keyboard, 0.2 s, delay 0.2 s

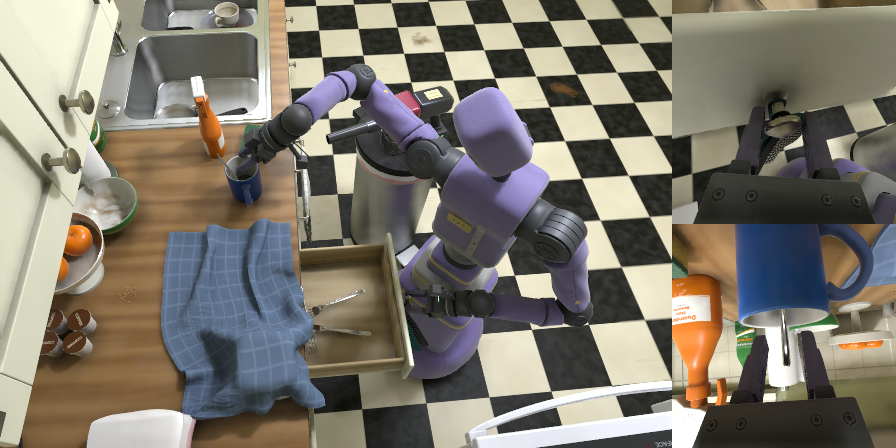R -193 847 675, -72 70 -5, 7 0 -100, 29. L 211 1124 444, -87 44 20, 22 0 97, 32. Camera 1155, 2 86 51, 100 -2 0

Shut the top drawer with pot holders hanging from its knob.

R> d20 r28 w1 z26 L> a27 s3 x32
